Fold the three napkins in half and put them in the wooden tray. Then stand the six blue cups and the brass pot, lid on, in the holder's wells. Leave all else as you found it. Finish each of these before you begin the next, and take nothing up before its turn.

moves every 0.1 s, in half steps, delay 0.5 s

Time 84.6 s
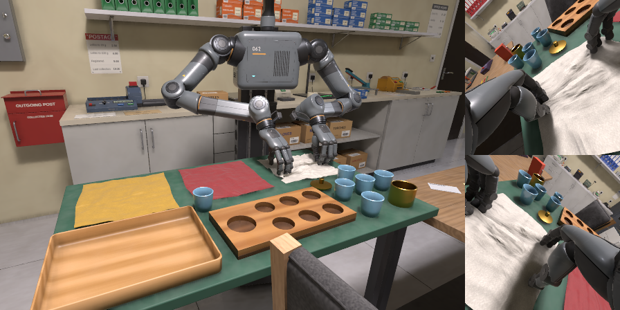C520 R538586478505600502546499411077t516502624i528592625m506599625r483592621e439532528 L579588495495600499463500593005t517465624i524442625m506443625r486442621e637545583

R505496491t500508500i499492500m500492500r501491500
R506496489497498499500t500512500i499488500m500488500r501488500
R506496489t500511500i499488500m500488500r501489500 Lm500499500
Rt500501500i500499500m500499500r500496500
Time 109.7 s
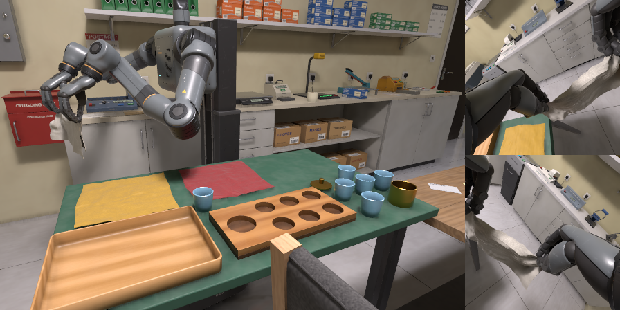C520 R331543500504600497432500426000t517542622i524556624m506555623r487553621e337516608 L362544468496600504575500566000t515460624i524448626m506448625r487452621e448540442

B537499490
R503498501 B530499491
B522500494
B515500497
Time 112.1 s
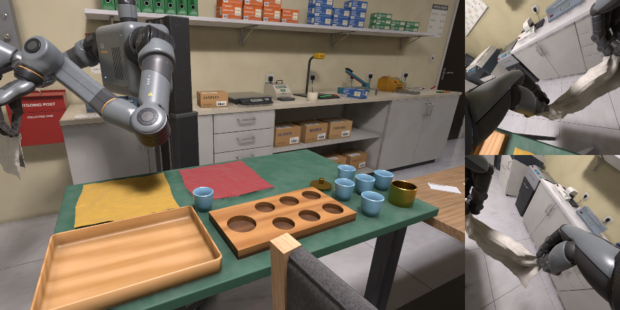C520 R315543445505600498459500409000t517542622i524556624m506555623r487553621e289516547 L356544424495600503550500586000t515460624i524447626m506448625r487452621e452540432

B500500585
B500500585
L503498501 B500500584
B500500583
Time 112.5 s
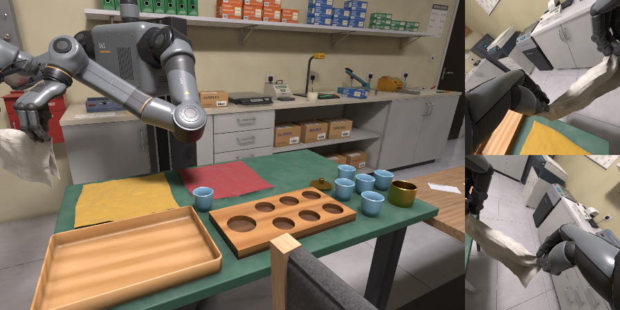C520 R340543424505600499483500402000t517542622i524556624m506555623r487553621e289516516 L383544414495600501528500596000t516460624i524447626m506448625r487452621e475540445

B500500580
B500500578
B500500575
B500500572
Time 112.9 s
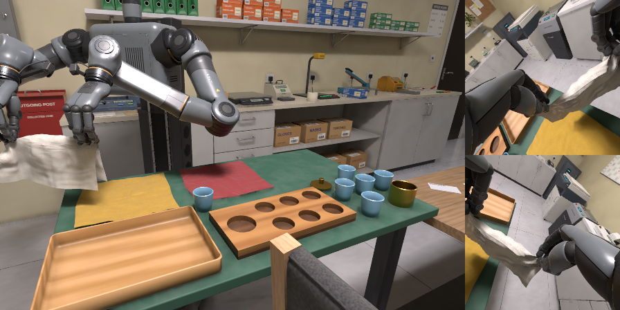C520 R370543409505600501508500400000t517542622i524556624m506555623r487553621e297516486 L415544411495600500502500600000t516460624i524447626m506448625r487452621e496540464

B500500568
L498500501 B500500564
B500500558
B500499553
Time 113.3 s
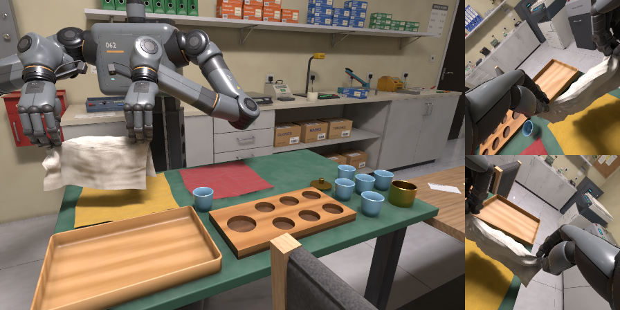C520 R401543403505600502532500405000t517542622i524556624m506555623r487553621e312516460 L444544415495600499478500598000t516460624i524447626m506448625r487452621e510540486

B500499548
B500499542
B500499536
R497500499 B501499530
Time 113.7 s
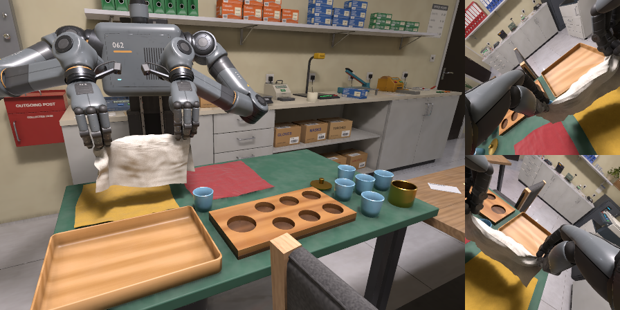C520 R428543404504600503551500414000t517542622i524556624m506555623r487553621e328516442 L468544425495600498459500591000t516460624i524447626m506448625r487452621e517540507

L497500499 B501499523
B500499516
R497500499 B500499510
hold
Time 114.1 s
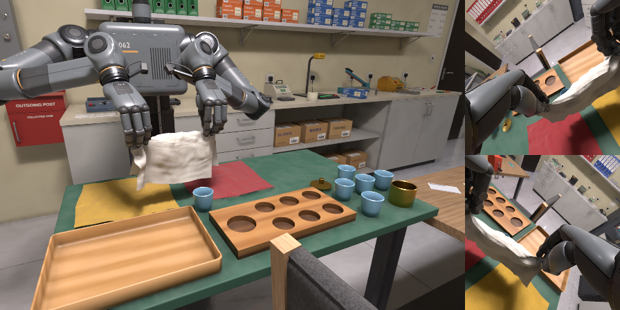C520 R446543407504600504563500422000t517542622i524556624m506555623r487553621e341516432 L482544434495600497446500584000t516460624i524447626m506448625r487452621e520540521

hold
hold
B500500500
hold
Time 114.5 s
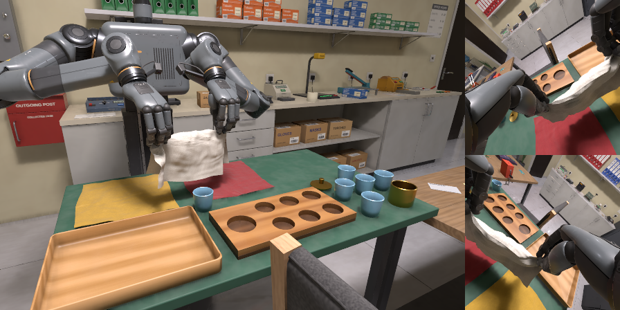C520 R454544410504600504568500426000t517542622i524556624m506555623r487553621e347516428 L489544438496600497441500581000t516460624i524447626m506448625r487452621e520540527

hold
hold
hold
hold
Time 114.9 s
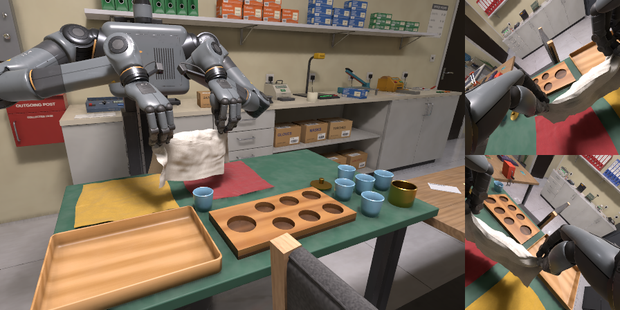C520 R454543410504600504568500426000t517542622i524556624m506555623r487553621e347516428 L489544439496600497441500580000t516460624i524447626m506448625r487452621e520540527

hold
hold
hold
hold
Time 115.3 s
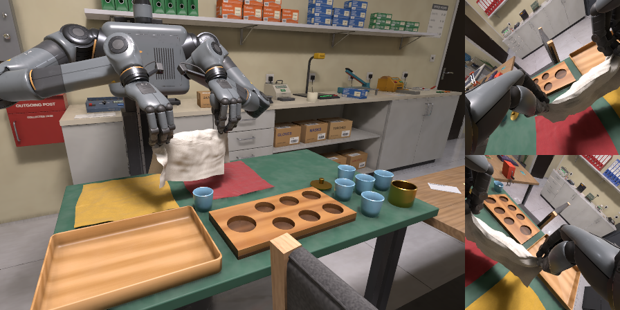C520 R454543410504600504568500427000t517542622i524556624m506555623r487553621e347516428 L489544439496600497441500580000t516460624i524447626m506448625r487452621e520540527

hold
R499500498 L499500498
R492500490500502500500 L495500487500502500500
R481500480500506500500 L487500473500506500500
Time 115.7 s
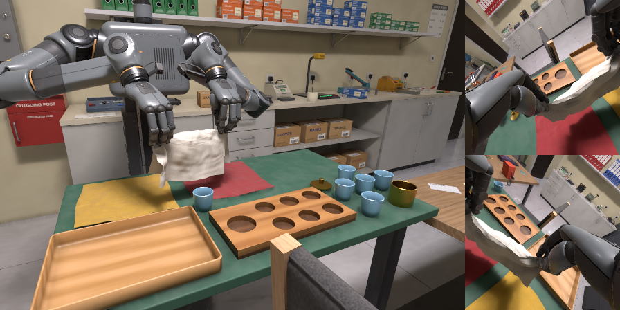C520 R454543410504600504568500427000t517542622i524556624m506555623r487553621e347516428 L489544439496600497441500580000t516460624i524447626m506448625r487452621e520540527

R472500468497510499500 L480500456499510498500
R465500458497512499500 L475500445497512499500
R463500452497512499500 L474500437496512500500
R464498450497512497500 L475498434495512498500
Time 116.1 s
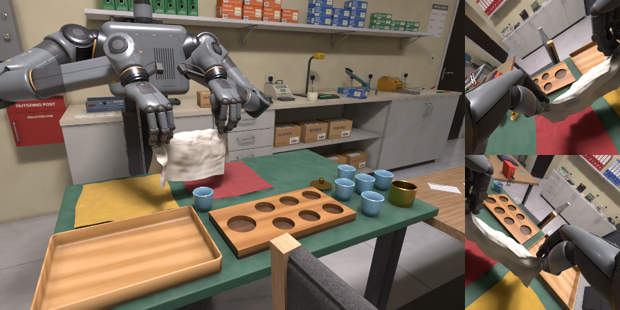C520 R454543409504600504568500426000t517542622i524556624m506555623r487553621e346516428 L489544438496600497441500581000t516460624i524447626m506448625r487452621e520540525

R467500446497512497500 L476498432495512498500
R469500446495512498500 L478500431495512498500
R470500443495512498500 L481500432495510498500
R475500443494510496500 L482500434495510498500
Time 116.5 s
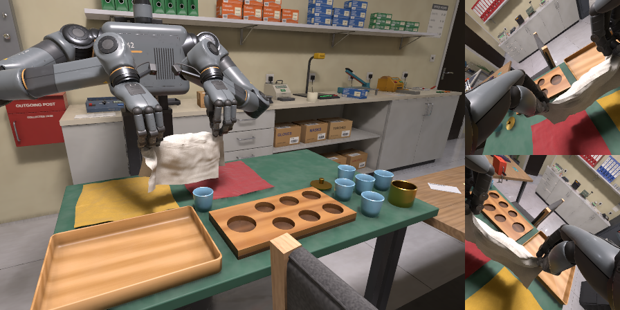C520 R447544402505600502562499421000t517542622i524556624m506555623r487553621e341515430 L484544428496600496447501585000t516460624i524447626m506448625r487452621e518539516

R477498444494508496500 L483500433492510497500
R479500444494508496500 L488500434492508497500
R483500442492508497500 L490500433492506497500e489480463
R485500443492506497500e499494498 L492500434492506497500
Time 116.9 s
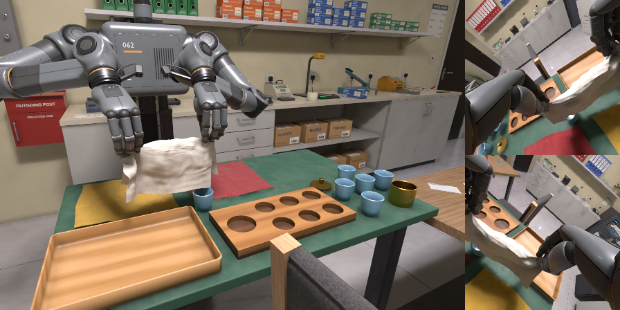C520 R440544390507600499554495416000t517542622i524556624m506555623r487553621e336514432 L479544413498600493455505589000t516460624i524447626m506448625r487452621e515536505

R487498443494504496500 L494500433493504499500
R490498444491504495500 L497500434491502499500
R494500444491502495500 L499502435490502497500
R496504443492500497500 L500504437490500496500
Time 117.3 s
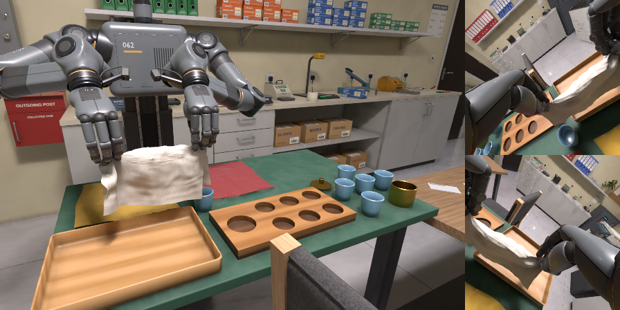C520 R436544377509599494549490413000t517542622i524556624m506555623r487553621e335513432 L475544398499599489461510592000t516460624i524447626m506448625r487452621e511532496

R499508440491500495500 L504508436490500496500
R501514439489500494500 L506514435490500496500
R504518436489500494500 L508520436488500496500
R506522435489502494500 L508524436488500496500
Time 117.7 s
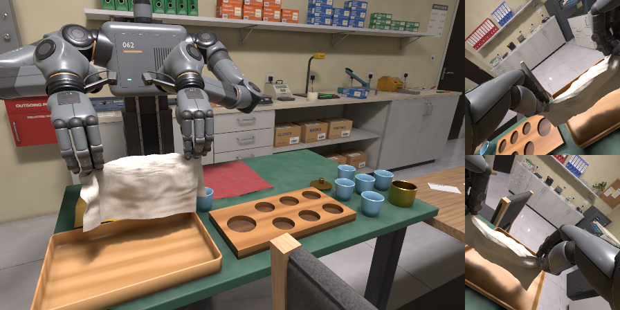C520 R433544364512599488545484412000t517542622i524556624m506555623r487553621e336513431 L474544383501599484464515592000t516460624i524447626m506448625r487452621e507528488

R509524438487502495500 L512524439488500496500
R511524443490500496500 L512524445488500496500
R510520455491500495500 L510520457490500496500
R509512468492500497500 L509516468492500497500
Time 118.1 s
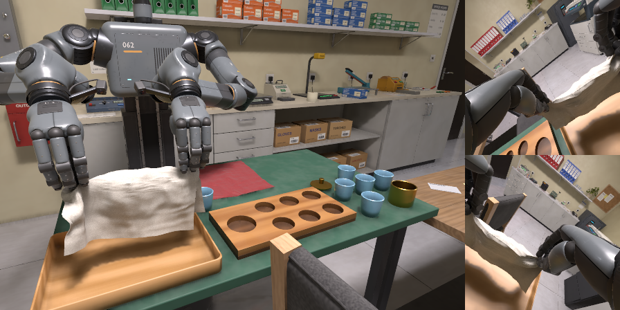C520 R433546350516597482545477414000t517542622i524556624m506555623r487553621e341515430 L475546368504597477465523591000t516460624i524447626m506448625r487452621e501525482

R505506485 L505508485
R500500496497500499500
hold
L503500501
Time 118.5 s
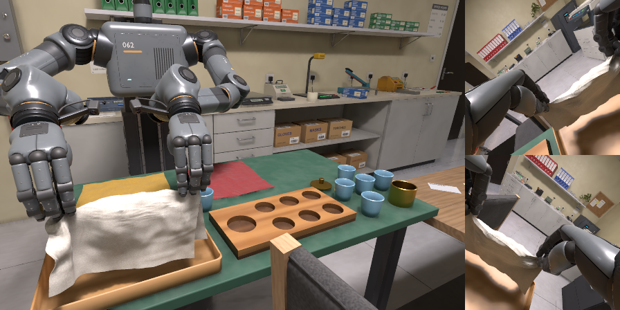C520 R435551337519595475544469416000t517542622i524556624m506555623r487553621e348519428 L477551355506595469466531589000t516460624i524447626m506448625r487452621e494522477

hold
hold
R500500500
hold
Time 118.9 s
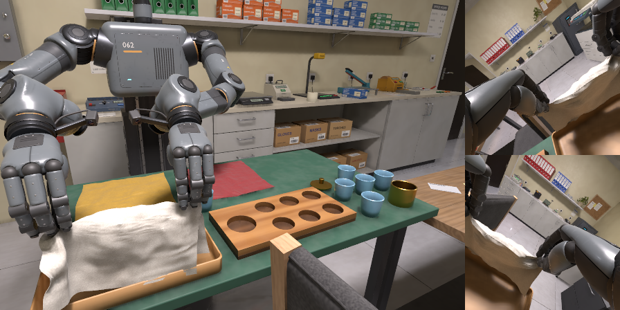C520 R436552333520594472543466417000t517542622i524556624m506555623r487553621e350519428 L477552352507594467466534588000t516460624i524447626m506448625r487452621e493522476

hold
hold
hold
hold
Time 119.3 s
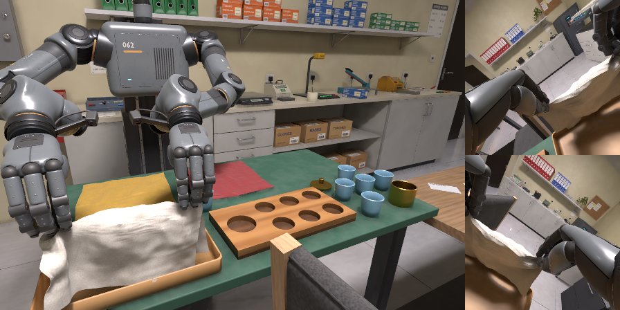C520 R436552333520594472543466417000t517542622i524556624m506555623r487553621e350519428 L477552352507594467466534588000t516460624i524447626m506448625r487452621e493522476

hold
hold
R500508500 L500508500
R498518501e500502500 L500516500498500501500
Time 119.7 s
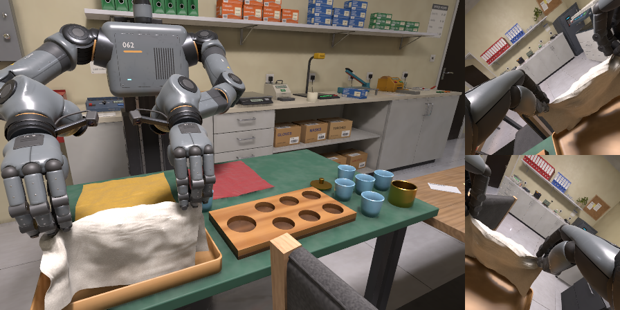C520 R436552333520594472543466417000t517542622i524556624m506555623r487553621e350519428 L477552352507594467466534588000t516460624i524447626m506448625r487452621e493522476

R497526503 L499526503
R497530503 L498530505e502508504
R498530505 L499528507499498498500
R497526508 L499526507
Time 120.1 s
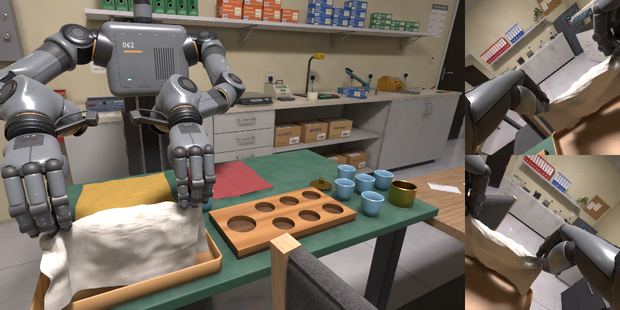C520 R436552333520594472543466417000t517542622i524556624m506555623r487553621e350520428 L478553352507594467466534588000t516460624i524447626m506448625r487452621e493522476

R493522514 L493522514
R489516520 L489516522
R485512528 L488514529
R484512535 L486512534
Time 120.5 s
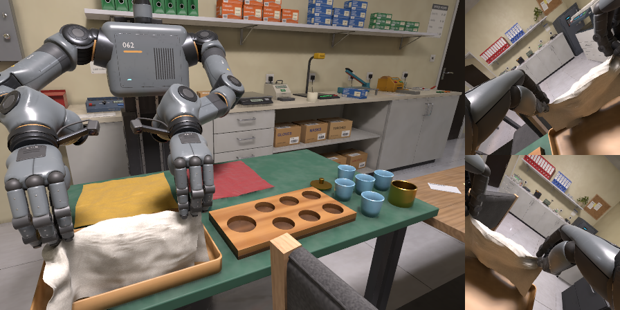C520 R436559334520594472543466417000t517542622i524556624m506555623r487553621e350522430 L477558353507594466466534587000t516460624i524447626m506448625r487452621e493524477

R486514534 L486512534
R486514529 L487514531
R487516527 L488518529
R487518527 L487520527
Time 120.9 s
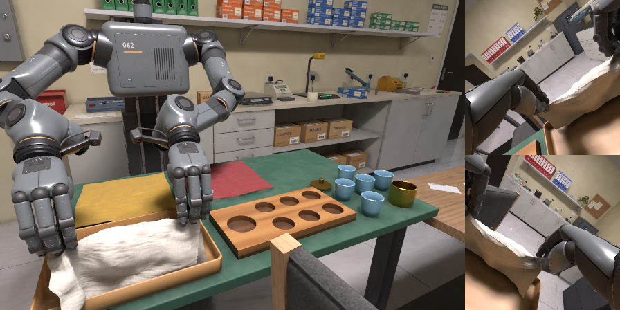C520 R434563337520594472543466417000t517542622i524556624m506555623r487553621e347525433 L475563356508594466465535587000t516460624i524447626m506448625r487452621e494528481

R487520527 L489522526e509512518
R486522525 L489522526
R489522526 L489520526
R489522526 L488522524
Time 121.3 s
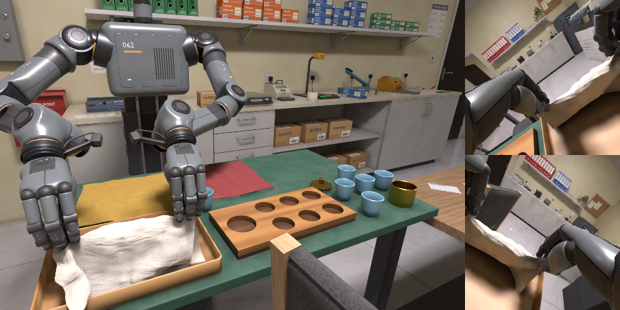C520 R431566345520594472543465417000t517542622i524556624m506555623r487553621e341528437 L472566363508594466465535587000t516460624i524447626m506448625r487452621e496533486

R490522523e484504513 L488522524
R489524522e486504512 L488524524
R488524524e488510518 L490524523
R488524524 L492524523
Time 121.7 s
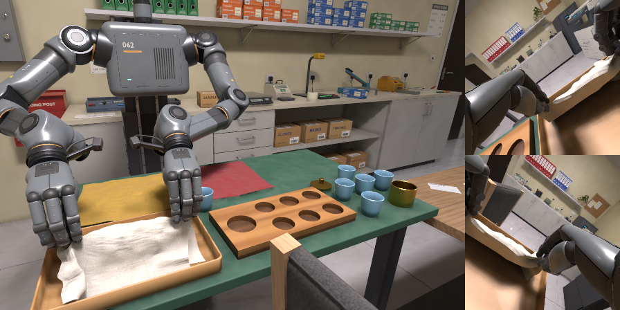C520 R428571350520594472543465417000t517542622i524556624m506555623r487553621e338530441 L470571369508594466465535587000t516460624i524447626m506448625r487452621e497536490

R490524523 L490524523
R491524521 L489526522
R490524519 L490526519
R492524518 L492524518
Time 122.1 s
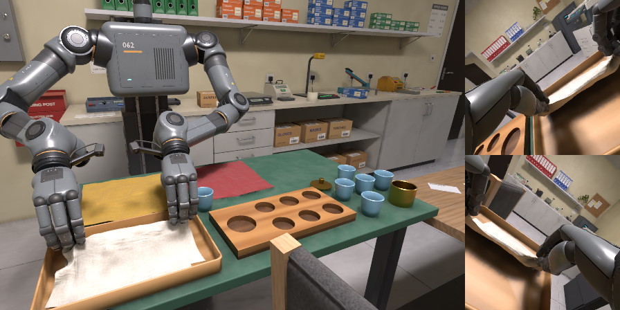C520 R426576356520594472543466417000t517542622i524556624m506555623r487553621e334532445 L467576374508594466465535587000t516460624i524447626m506448625r487452621e498539493

R493518514 L495518515
R494512511 L496512510
R498506505 L498506505
hold
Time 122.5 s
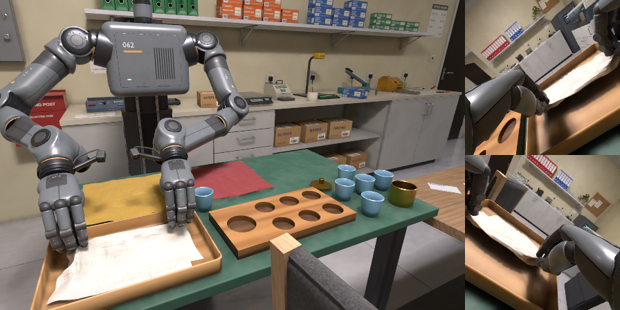C520 R424581361520594472543465417000t517542622i524556624m506555623r487553621e332535449 L465581379508594466465535587000t516460624i524447626m506448625r487452621e497542497

hold
hold
hold
Rt501506498i500496499m500499500 Lt502485494i499509496m500504498r500499500
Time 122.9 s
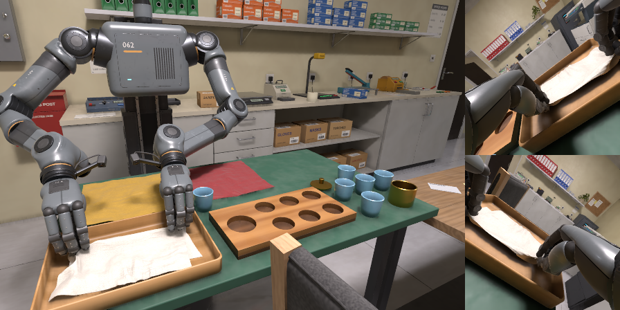C520 R422585364520594472543465417000t517542622i524556624m506555623r487553621e332537452 L464585382508594466465535587000t516460624i524447626m506448625r487452621e497544499

Rt501500500i500499500m500501501r500503500 Lt502493497i500503498m500499499r500495500
Rt500494502i500502501m500503501r499506500 Lt501502499i501494500m500495500r499493500
Rt500492502i500503501m500504501r499506500 Lt501505499i501494499m500493500r499493500
R501500502502500499500 Lt501506500i501494499m500494500r499492500
Li500497499m500497500
Lt500502500i500499500
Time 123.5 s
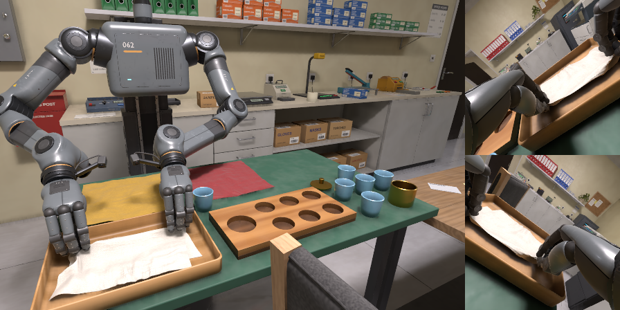C520 R422585364520594472543466417000t517543622i524556624m506555624r487553621e332537452 L464585382508594466465535587000t516460624i524447626m506448625r487452621e497544499

hold
Rt500497500i500503500m500503500r500503500 Lt500503500i500497500m500497500r500497500
hold
Rt500497500r500503500 Li500498500
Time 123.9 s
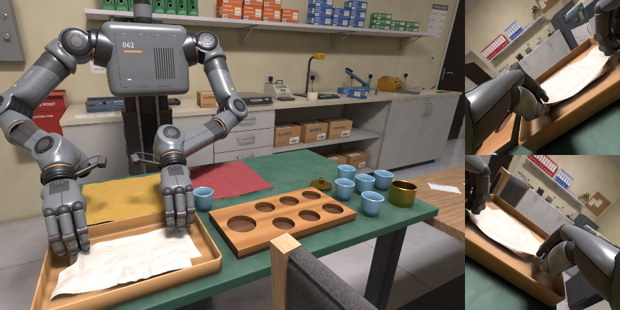C520 R422585364521594472543466416007t517535623i525559625m506559625r486559621e332537452 L464585382508594466465535587007t517465623i525441624m506441624r487443621e497544499

hold
Rt500496500i500504500m500503500r500504500 Lt500503500i500497500m500497500r500497500
hold
hold
hold
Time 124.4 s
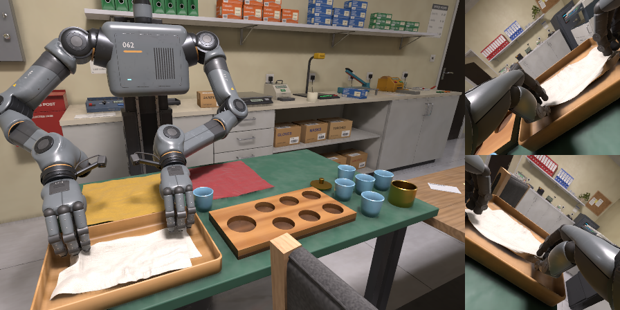C520 R422585364521594473543466416013t517532624i525561625m506562625r486562621e332537452 L464585382508594466465535587014t517468623i525438624m506438624r486438621e497544499

hold
hold
R500490500t500497500i500503500m500503500r500503500 L499492503t500503500i500497500m500497500r500497500
R498480501498500501500 L499480503500502500500
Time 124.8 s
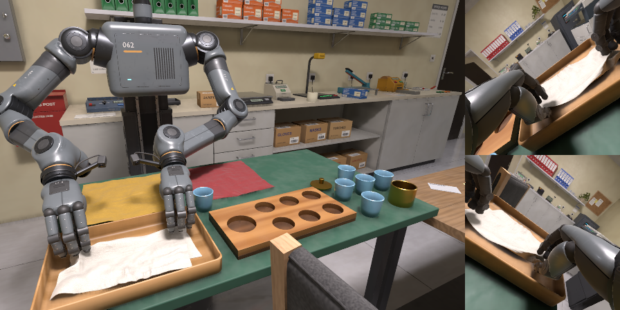C520 R422585364521594473543466416020t517528624i525565625m506565625r486566621e332537452 L464585382508594466465535587019t517471624i525435624m506435624r486435621e497544499

R497470503 L500470504t500503500r500497500
R498464505t500498500i500502500m500502500 L499464507t500503500i500498500m500498500r500497500e514492498
R499460509501500502500t500496500i500504500m500505500r500504500 L497460510503500501500t500505500i500496500m500496500r500495500
R498458512t500496500 L498458512m500496500
R498458516505500502500 L499458518505500502500
R500458522508500503500 L498458522508500503500
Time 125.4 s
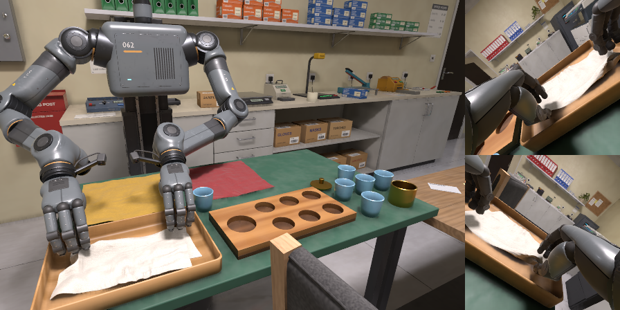C520 R422582364520594472543466417025t517526623i525568625m506567625r486568621e330535451 L464582382508594466466535587024t517473623i525433624m506433624r486433621e498543499

R502462525509500505500 L502462525508500503500
R502468525509500505500 L504468524508500503500
R503474523508500503500 L502476521508500503500
R502482516505500502500e494480490 L502482516507500501500
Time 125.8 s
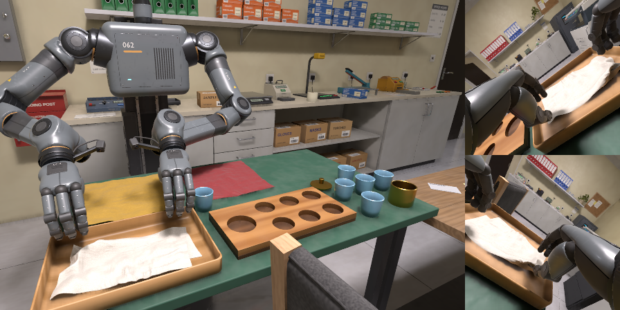C520 R422573366520594473544467416033t517523623i526571625m506572625r485572621e327530450 L463573385507594467466533588032t517478623i526429624m506429624r485428621e501542499

R501490508503500503500e497486493 L501490508
Re498494496
R501500502 L500500500
hold
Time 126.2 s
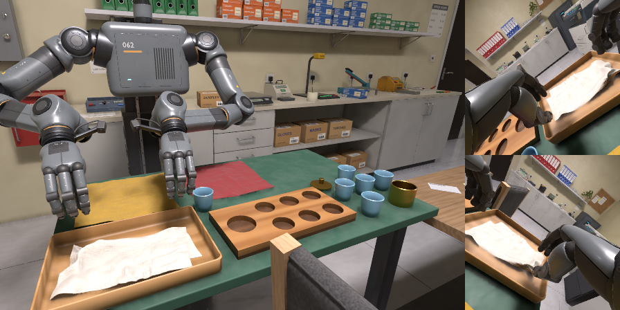C520 R422565371516596478544473414034t517522623i526572625m506572625r485572621e324525447 L463565390504596473465527590033t517479623i526429624m506428624r485428621e503541500

R502500499t500504500i500497500m500497500r500497500 L501500502t500503500i500497500m500497500r500498500
R512500493t500506500i499494500m500494500r500495500 L512500513503500501500t500505500i501495500m500495500r500495500e514496507
R526502485 L525500524
R542504476t500504500i499494500m500494500r500495500 L540500535503500501500
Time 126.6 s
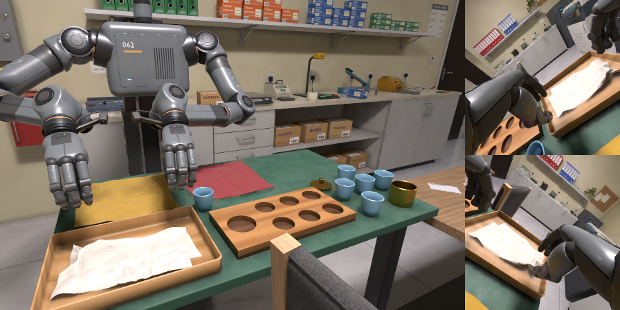C520 R422564373515597481545476414034t517522623i526572625m506572625r485572621e324523446 L464564392504597475465525590033t517479623i526429624m506428624r485427621e504541500

R552506470501500502500t500504500i499494500m500494500r500495500 L549498547505498502500
R558508468i499494500m500494500r500495500 L556498557505498502500
R559510469499500503500t500504500i499494500m500494500r500495500 L555500562505500502500e543496562
R560512471t500504500i499494500m500494500r500495500 L554500564507500501500e544490564
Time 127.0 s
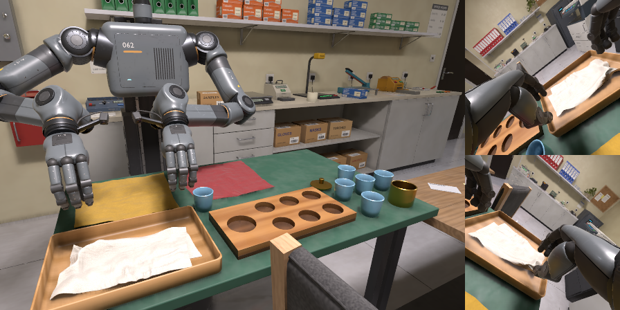C520 R424564372515597480545476414026t517526623i525568625m506568625r485569621e327525445 L465564394504597476465524591040t517482623i526425624m506425625r485424621e506541503

R558514474t500504500i499494500m500494500r500495500 L553498565507500501500e538490567
R556516477501502502500t500504500i499493499m500494499r500495500 L551500566508500503500e534488568
R553516481t500504500m500494499r500495500 L547500567508500503500e531484570
R551516483t500504500r500495500 L545502568507500501500e529480570
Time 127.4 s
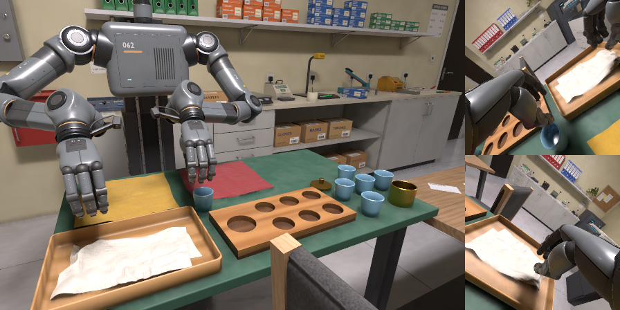C520 R435566365514597481545477414015t517530624i525561625m506561625r486563621e340528438 L476564405502598479464520591043t517483623i526424624m506423625r485423621e515542515

R550520486498500501500t500505500i500499500m500498500r500495500 L544504571507500501500
R549522487499500503500t500505500 L542506571508500503500
R547524489t500505500 L540508570508500503500
R546528492t500504499i500497499m500499500 L538514573507500501500
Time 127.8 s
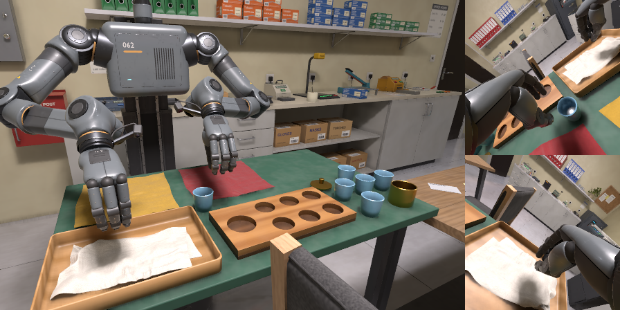C520 R448569360512598482545478413003t517535624i524553625m506554625r487557621e354530434 L488564419500599484464515592043t517483623i526424624m506423625r485423621e522539530

R545530493500500500500t501508497i500494498m500497499 L535516574507500501500
R539530495 L530516572508500503500
R535528496t501503499i500497499m500499500 L525516566508500503500
R527524498500500500500 L519512553
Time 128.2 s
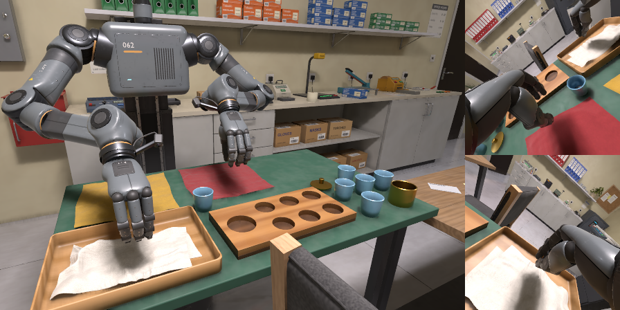C520 R459574356511598481545479413000t517539624i524552625m506551624r487552621e366531432 L497565435498599489464510593043t517483623i526424624m506423625r485423621e527533548

R519518499 L513508538504500500500
R509510501 L508506519e505478517
L502502506
hold
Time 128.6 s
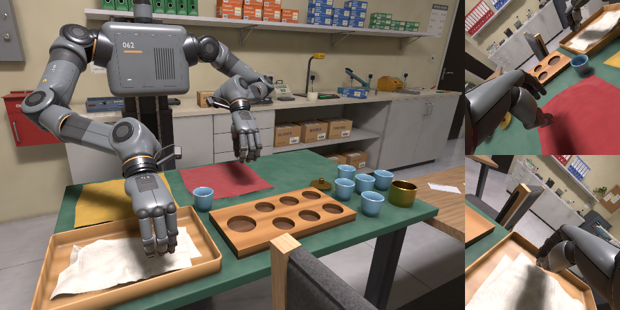C520 R468581355510598482545479413000t516541623i524551625m506550624r487551621e377532433 L505568451496600494463504593043t517483623i526424624m506423625r485423621e528524565

hold
hold
hold
R499512503
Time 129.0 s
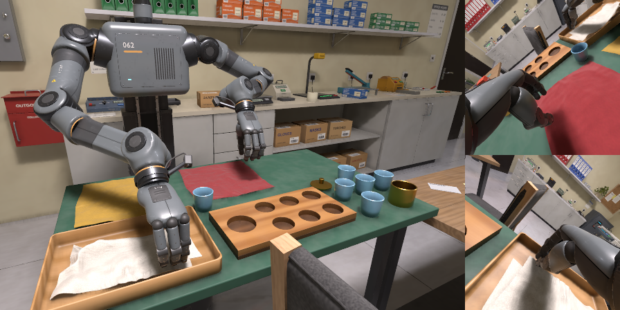C520 R472584355510598482545479413000t517540624i524551625m506550625r487551621e381532434 L507570458496600496463502593043t517483623i526424624m506423625r485423621e529519570

R497522503
R497518503
Ri500498499
hold
hold
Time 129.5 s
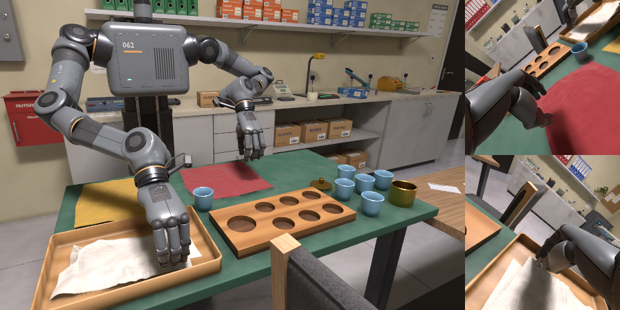C520 R472584355510598482545479413000t517540624i524551625m506550625r487551621e381532434 L507570458496600497463502593043t517483623i526424624m506423625r485423621e529519570

hold
Rt500503499
R500502500
R500504500t501504499i500497499
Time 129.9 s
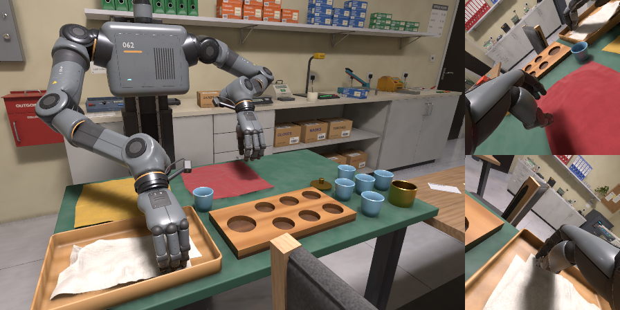C520 R472587355510598482545479413000t517540624i524552624m506550625r487551621e381533435 L507570458496600497463502593043t517483623i526424624m506423625r485423621e529519570

R500506500
R500508500
R498508501t501505498i500495499m500498499r500496500
R500500500t501510496i499493498m500496498
Rt502512496i499491497
Rt502512496m500496498
hold
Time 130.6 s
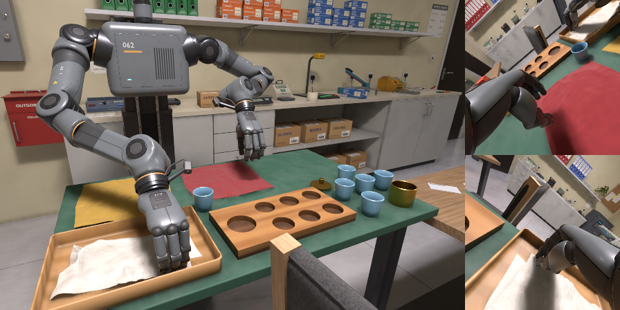C520 R472588355510598482545479413000t516540623i524552624m506551625r487551621e381533435 L507570458496600497463502593043t517483623i526424624m506423625r485423621e529519570

hold
hold
hold
R503500503
